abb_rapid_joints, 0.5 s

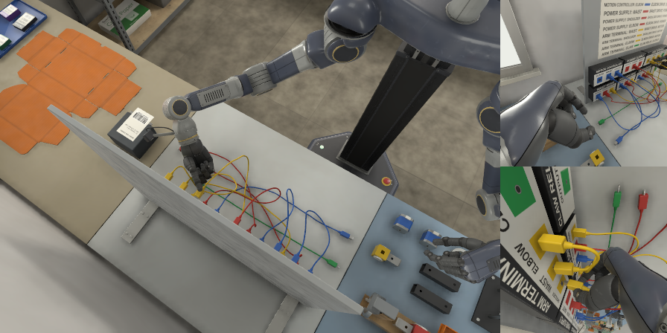R joints 61 50 -40 65 82 -91 114, 574 -363 172, 63 78 -2, -7 4 -100, 2, tips 16 34 124, 16 58 126, 6 45 63, -10 43 56, -22 42 51. L joints 61 39 -30 112 80 -100 13, 422 221 273, -2 -62 -79, -95 25 -17, 12, tips 15 -27 125, 15 -66 125, 6 -43 74, -10 -40 66, -22 -39 59. Torso joints 529. Base. Camera 736 -63 1056, -31 -23 -92, -54 84 -3
T_ROB_R: MoveAbsJ [61.3,50.4,-40.1,64.6,81.8,-90.7,114.2], vmax, fine, tool0;
T_ROB_R: g_MoveTo 2.0;
T_ROB_R: Set_thumb [15.8,34.3,124.2];
T_ROB_R: Set_index [16.2,57.5,125.6];
T_ROB_R: Set_middle [6.4,45.0,62.9];
T_ROB_R: Set_ring [-9.8,42.5,55.8];
T_ROB_R: Set_little [-21.8,41.6,50.6];
T_ROB_L: MoveAbsJ [61.0,39.4,-29.8,112.5,80.3,-99.6,12.7], vmax, fine, tool0;
T_ROB_L: g_MoveTo 12.2;
T_ROB_L: Set_thumb [15.0,-27.4,124.6];
T_ROB_L: Set_index [15.2,-65.9,125.3];
T_ROB_L: Set_middle [6.5,-43.4,73.9];
T_ROB_L: Set_ring [-9.6,-40.1,65.8];
T_ROB_L: Set_little [-21.5,-39.2,59.5];
Set_torso [529.2];
Set_base [0.0,0.0,0.0];

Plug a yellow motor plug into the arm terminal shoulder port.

T_ROB_R: MoveAbsJ [60.9,50.5,-40.0,63.9,81.8,-90.2,112.2], vmax, fine, tool0;
T_ROB_R: g_MoveTo 0.0;
T_ROB_R: Set_thumb [17.3,51.2,118.3];
T_ROB_R: Set_index [19.5,40.3,118.6];
T_ROB_R: Set_middle [6.4,45.0,62.8];
T_ROB_R: Set_ring [-9.9,42.8,55.8];
T_ROB_R: Set_little [-21.4,41.6,50.5];
T_ROB_L: MoveAbsJ [61.0,39.4,-29.8,112.4,80.2,-99.6,12.7], vmax, fine, tool0;
T_ROB_L: g_MoveTo 12.1;
T_ROB_L: Set_thumb [14.9,-27.5,124.6];
T_ROB_L: Set_index [15.0,-65.7,125.3];
T_ROB_L: Set_middle [6.4,-43.5,74.0];
T_ROB_L: Set_ring [-9.6,-40.2,65.7];
T_ROB_L: Set_little [-21.2,-38.8,59.1];
Set_base [0.0,-0.3,0.0];
